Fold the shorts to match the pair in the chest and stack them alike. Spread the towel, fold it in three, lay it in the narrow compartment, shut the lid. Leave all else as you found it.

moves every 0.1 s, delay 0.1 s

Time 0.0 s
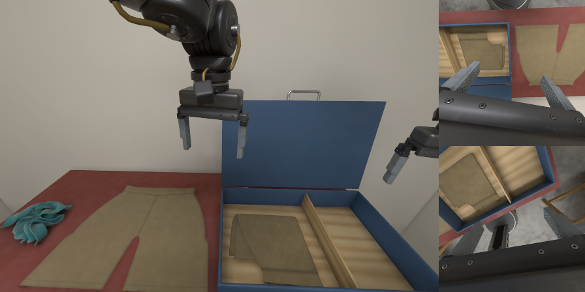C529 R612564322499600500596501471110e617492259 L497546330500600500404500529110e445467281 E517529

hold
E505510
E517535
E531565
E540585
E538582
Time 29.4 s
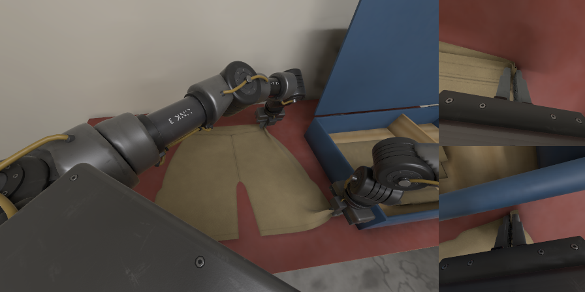C551 R596643295510599502514501401004e631538270 L552643394496596527599500513008e509557339 E528552

R501504499
hold
R501503499
L500504502
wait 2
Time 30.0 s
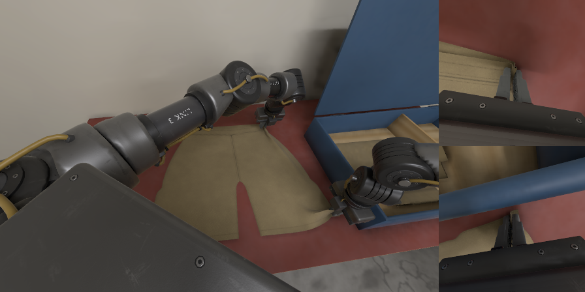C551 R596643295511599502514501401004e631538270 L552643394496596527599500513008e509557338 E528552

L500503501
hold
hold
R502504499
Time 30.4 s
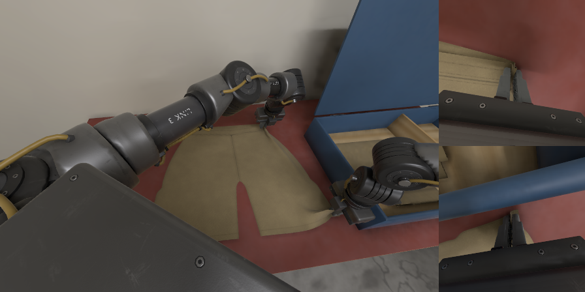C551 R596643295511599502514501401004e631538270 L552643394496596527599500513008e509557338 E528552

hold
R501503499 L500504502
hold
L500503501
hold
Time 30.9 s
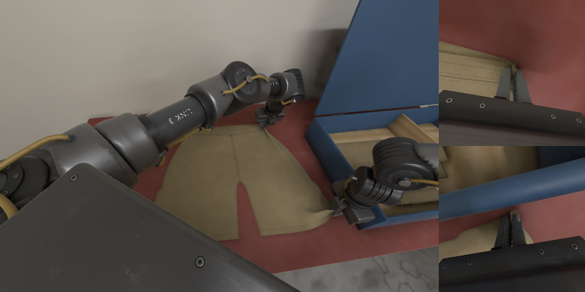C551 R596643295510599502514501401004e631538270 L552643394496596527599500513008e509557339 E528552

hold
L500504502
hold
L500503501
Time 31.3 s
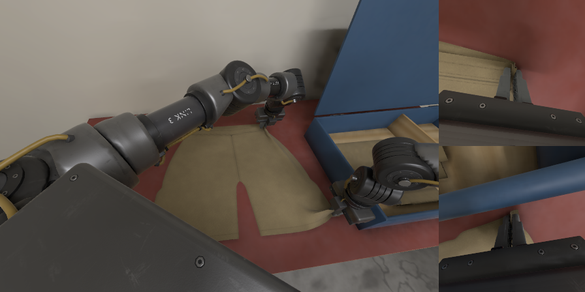C551 R596643295510599502514501401004e631538270 L552643394496596527599500513008e509557338 E528552

hold
R501504499
hold
hold
R499497499498500500500 L499501502
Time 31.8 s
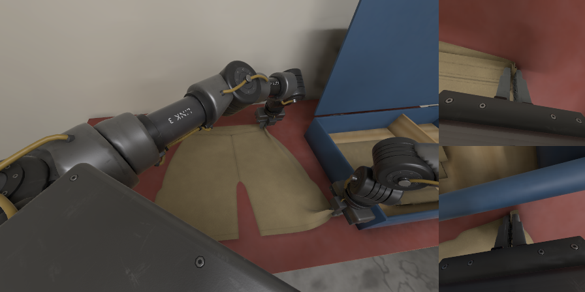C551 R596643295510599502514501401004e631538270 L552643394496596527599500513008e509557339 E528552

R495490499 L498499501500500499500
R491480498497501501500 L496495501
R486474497496501501500 L494492501500500498500
R483471497496501501500 L494490501
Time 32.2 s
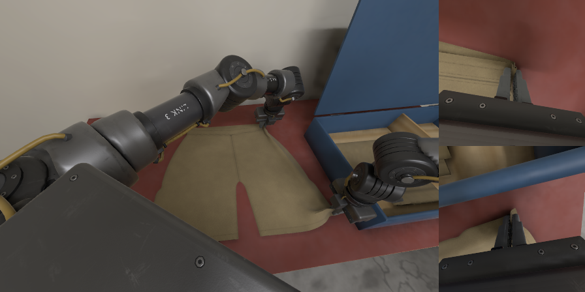C551 R593637294509600499513498401004e629534270 L551641393497596527599499513007e505554341 E528552

R481471498496500501500 L495490501
R481472498496500501500 L495492501501500499500
R480474498496500502500 L495492500
R479474497495500502500 L494491500501501498500
